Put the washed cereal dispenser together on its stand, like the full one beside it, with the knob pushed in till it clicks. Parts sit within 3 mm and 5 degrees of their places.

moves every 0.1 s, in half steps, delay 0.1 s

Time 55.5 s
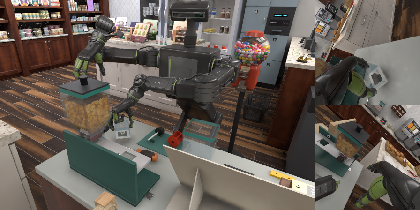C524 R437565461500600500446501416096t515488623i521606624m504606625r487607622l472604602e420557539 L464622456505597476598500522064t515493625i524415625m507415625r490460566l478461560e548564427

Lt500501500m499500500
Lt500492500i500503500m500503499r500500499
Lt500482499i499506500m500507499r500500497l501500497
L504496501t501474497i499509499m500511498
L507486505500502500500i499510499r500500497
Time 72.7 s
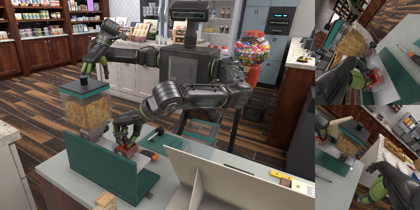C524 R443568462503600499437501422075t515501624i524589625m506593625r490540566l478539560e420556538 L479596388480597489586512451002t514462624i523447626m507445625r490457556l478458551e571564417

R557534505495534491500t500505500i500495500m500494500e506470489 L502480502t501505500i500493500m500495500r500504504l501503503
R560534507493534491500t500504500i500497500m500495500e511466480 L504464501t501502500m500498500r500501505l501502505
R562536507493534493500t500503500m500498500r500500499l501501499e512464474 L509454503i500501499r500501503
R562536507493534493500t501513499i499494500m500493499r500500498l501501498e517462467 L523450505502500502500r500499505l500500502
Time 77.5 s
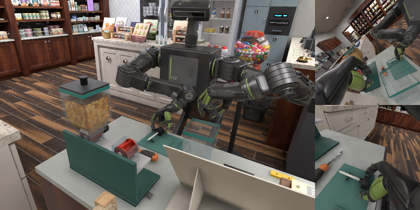C524 R507633468484590459416509553054t515512624i523581626m506581625r490540566l479539560e469569480 L544575400468593516584536458012t515467624i523440626m506440625r490460566l479461559e630564426

hold
hold
R498498502t500505500i500495500m500495500
hold
Rt500505500i500495500
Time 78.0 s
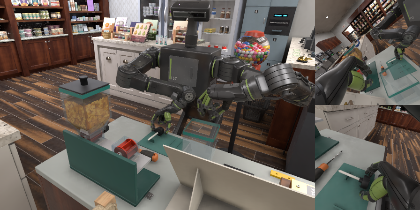C524 R508633468484590459416509553052t515513624i523580626m506580625r490540566l479539560e469570480 L544574400468593516584536458012t515467624i523440626m506440625r490460566l479461559e629564425

Rt500504500i500495500m500496500
Rt500504500i500495500m500496500
Rt500504500i500495500m500496500
Rt499500500i500494500m500496500
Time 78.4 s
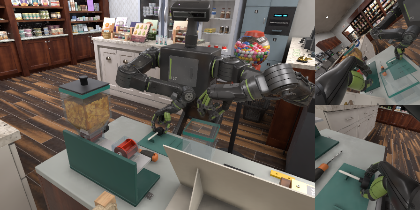C524 R507633468484590459416509553040t515519624i523573626m506574625r490540566l479539560e469570480 L544574400468593516584536458012t515467624i523440626m506440625r490460566l479461559e629564425

Rt500499500i500499500m500496501
Rm500496501
Rt500502500i500497500m501500500
Rt501515497i499491498m500496497r500500499l500500499
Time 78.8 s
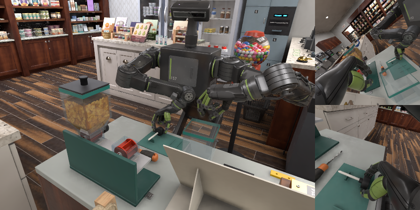C524 R507633468484590459416509553038t515517625i524572626m506570626r490540566l479539560e469570480 L544574400468593516584536458012t515467624i523440626m506440625r490460566l479461559e629564425

Rt502527493i499485496m500490495r500500497l500500497
R500496502t503534489i498482494m499485494l501500497
R500484498t503532490i498482495r500500497
R499468492500500498500t504532490i498481495r500500497l501501498
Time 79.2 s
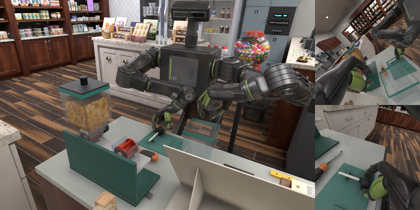C524 R507633468484590459416509553034t514521624i524570625m506569624r490540564l479539557e469570480 L544575399468593516584536458012t515467624i523440626m506440625r490460566l479461559e629564425

R494452477497500494500l501501498
R492442461497500492500r500500497l500500498
R489440445496500490500t504533489r500500497l500500498
R488440433496500488500
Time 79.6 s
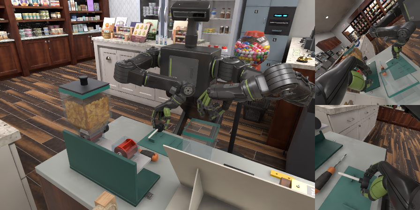C524 R507624462487590458416512553034t514521624i524570626m506569624r490540561l479540555e466563481 L544574400468593516584536458012t515467624i523440626m506440625r490460566l479461559e629564425

R486442425496500486500r500501497l500501498
R484446422494498487500
R482452420494498487500
R479454418494500489500r500501499l500501499
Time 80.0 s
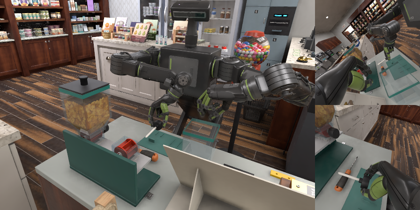C524 R505612446496590456417522552034t514521624i524570626m506569624r490541557l479541552e462556483 L544575399468593516584536458012t515467624i523440626m506440625r490460566l479461559e629564425

R478460420494500489500
R477468427494498489500
R476476439495498491500t505533489r499501499
R481482454495500495500
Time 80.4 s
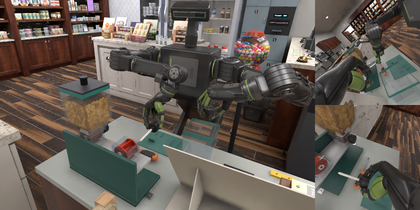C524 R500604428504588453420531551034t514521624i524570626m506569624r490542557l478542551e462552483 L544575399468593516584536458012t515467624i523440626m506440625r490460566l479461559e629564425

R488490476497500496500
hold
hold
hold
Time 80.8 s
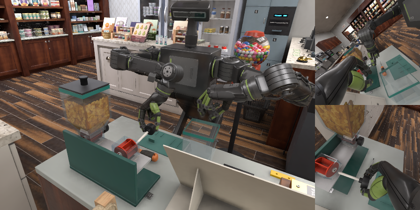C524 R498602421507587452421534550034t515521624i524570626m506569624r490542556l478542551e463551483 L544575399468593516584536458012t515467624i523440626m506440625r490460566l479461559e630564426

hold
R500498500498502500500
R502498498498506500500
R501498494500508500500
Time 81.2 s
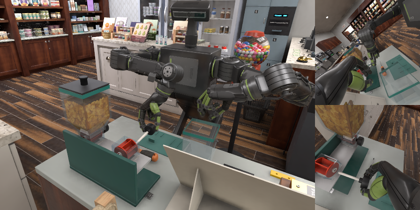C524 R498602420507587451421535551034t515521624i524570626m506569624r490542556l478542551e463551483 L544574400468593516584536458012t515467624i523440626m506440625r490460566l479461559e630564426

R499498492500508500500
R495498491
R493498491500502500500
R490498489
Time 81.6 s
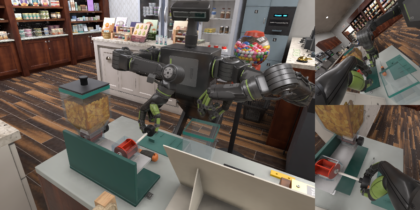C524 R497602418504587451424535555034t515521624i524570626m506569624r490542556l478542551e465551482 L544575399468593516584536458012t515467624i523440626m506440625r490460566l479461559e629564426

R490498485
R485498480
R477498471496502503500
R470498460496502503500t506532489r500501500
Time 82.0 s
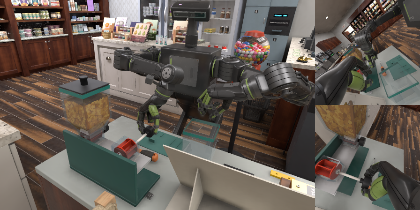C524 R496602416505587452424534555032t510522624i524569626m505569624r490542556l478542551e466552481 L545574400468593516584536458012t515467624i523440626m506440625r490460566l479461559e629564426

R468500460i498490497m500483494
R475500467t503515495i499492498m500490498
R470496464t501506500i499494499m500496501
R465502457t502508498i499492498m500496500
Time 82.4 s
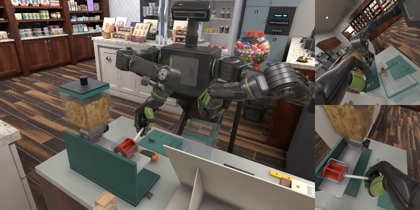C524 R493601411504587451424534555000t516547617i523554622m505555620r490544555l478542551e469552480 L545574401468593515584536458012t515467624i523440626m506440625r490460566l479461559e629564425

R462508449t502510496i499493497m500495498 L492506489502500500500
R492508487502500500500t502514494i498489496m500490497 L492506487 B500500500
Ri498489496
Rt503515493i498489496
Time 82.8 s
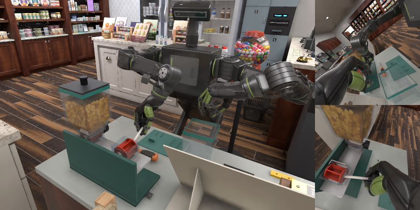C524 R493601411503587451424534555000t516546619i522553623m506554622r490544555l478542551e470552481 L545574400468593516584536458012t515467624i523440626m506440625r490460566l479461559e629565425

Rt502515493i498488496m500491496
Rt502516493i498487495m500490495
R488500488
R490500489m499489495
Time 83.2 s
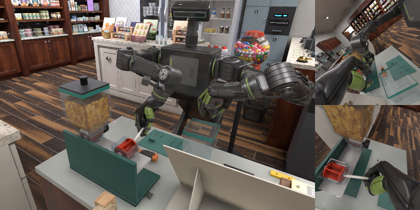C524 R493601411503587452424533555000t516546619i523552624m507554622r489544555l478542551e469552480 L545574401468593516583536458012t515467624i523440626m506440625r490460566l479461559e629564426

R491500491t502517491
R493500493
R493500495
R493500497t502516491
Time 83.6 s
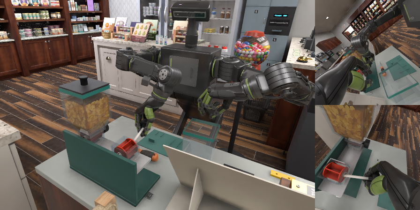C524 R493601411503588452424533555000t516547619i523552624m507554623r489544555l478542551e469552481 L545574400468593516584536458012t515467624i523440626m506440625r490460566l479461559e630564426

Ri498489495
R496498501t501515491
Ri498490496
R498498502t501515492i496491496 L498498500t500501500i500499500m500499500
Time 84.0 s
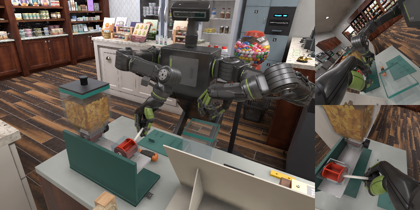C524 R493602411503588452424533555000t516546619i525550623m507553623r489544555l478542551e469552481 L544574400468593516584536458012t515467624i523440626m506440625r490460566l479461559e630564426

R501498504 L500500498498496500500t500505500i500495500m500495500
R503498506t502516492 L501502494498492500500
R505498509498502500500t502516493i496490496 L505504491500486500500
R508500513496504501500 L506506487500482500500
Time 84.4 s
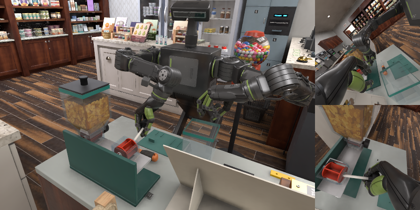C524 R493602412503588452424534555000t516546619i524551624m507553623r489544555l478542551e468552481 L544575398467593514585536462020t515471624i523436626m506435625r490460566l479461559e630565426

R508502511494506503500i496489495 L505508483500478500500
R507506507493508505500t502514495i497489495m498491496 L505508481500476500500
R509510507491510505500t501509497i498491496m498493498 L505508481498478500500
R509512505489512506500 L505508481498478500500
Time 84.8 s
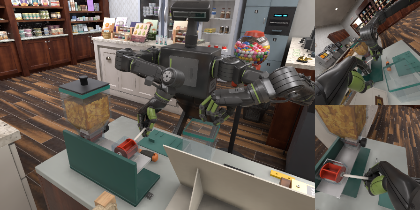C524 R495603413498585448426534558000t516546620i523551624m507553623r489544555l478542551e468552481 L546577394465593509590536477022t515471624i523435626m506435625r490460566l479461559e634565429

R507510503489512508500t501511496m499492497 L504508485500480500500
R507510505491510507500 L502504490500484500500
R507510505491510505500 L503502493
R505508503492508503500
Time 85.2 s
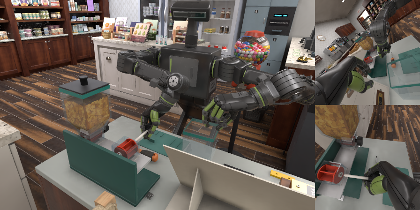C524 R496606413489581442429535561000t516546620i524551624m506554624r489543555l478542551e471554480 L547579390464593504593536489022t515471624i523435626m506435625r490460566l479461559e637565431

R502504502496506503500 L498498502500498500500
hold
R501498504498500500500
hold
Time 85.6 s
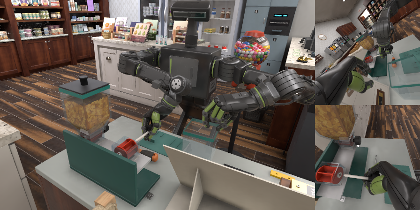C524 R497607413486579440431535563000t516546620i524551624m506554624r489543555l478542551e472555479 L547579390464593504593536490022t515471624i523435626m506435625r490460566l479461559e638565431

R498496502
hold
hold
hold
R498498500502500500500
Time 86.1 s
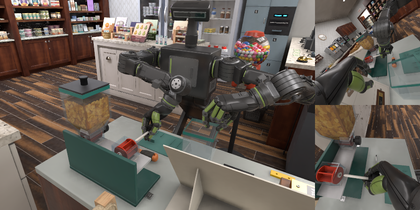C524 R497607413486578440431536563000t516546620i524551624m506554624r489543555l478542551e472555479 L547579390464593504593536490022t515471624i523435626m506435625r490460566l479461559e638565431

R496498499504500497500
R495498497505500495500
R493498495505500495500
R493496495506502497500
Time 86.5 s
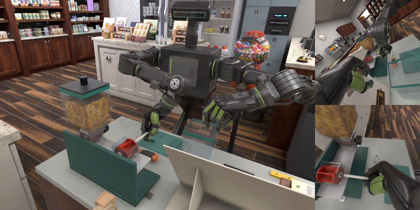C524 R496607412488581442432535564000t516546620i524551624m506554624r489543555l478542551e472555479 L547579390464593504593536490022t515471624i523435626m506435625r490460566l479461559e638565431

R493496493
R495498493502500500500
R493498493
R493498493
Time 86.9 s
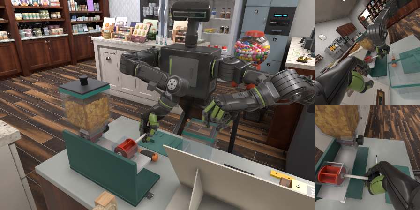C524 R495607410488582445432534565000t516546620i524551624m506554624r489543555l478542551e474555478 L547579390464593504593536490022t515471624i523435626m506435625r490460566l479461559e638565431

R493496491
R493498493
R493498497
hold
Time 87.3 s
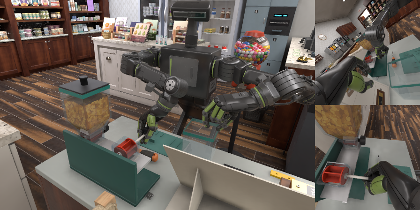C524 R493607407488582444432534565000t516546620i524551624m506554624r489543555l478542551e475555478 L547579390464593504593536490022t515471624i523435626m506435625r490460566l479461559e638565431

hold
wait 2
R498498498500500498500
R493498493i497490496m499491496
R490498489497500496500
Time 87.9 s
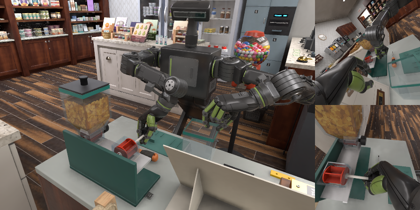C524 R493607407489582444432535565000t516546620i524551624m506554624r489544555l478542551e475555478 L547579390464593504593536490022t515471624i523435626m506435625r490460566l479461559e638565431

R490498487497500496500
R487496484497500496500
R487496484495500497500
R488498486495500495500
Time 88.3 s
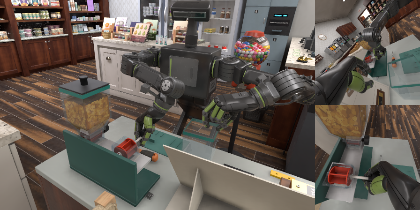C524 R491607403490582443433537565000t516546620i524551625m506553624r489543555l478542551e475556478 L547579390464593504593536490022t515471624i523435626m506435625r490460566l479461559e638565431

R488498486
R490496489497500496500
R493498493
R495498497
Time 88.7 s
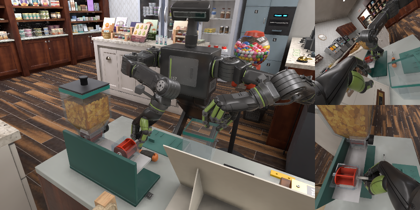C524 R489607400493581441435541564000t516546620i524551625m506553624r489543555l478542551e476556478 L547579390464593504593536490022t515471624i523435626m506435625r490460566l479461559e638565431

hold
hold
hold
Ri496489495
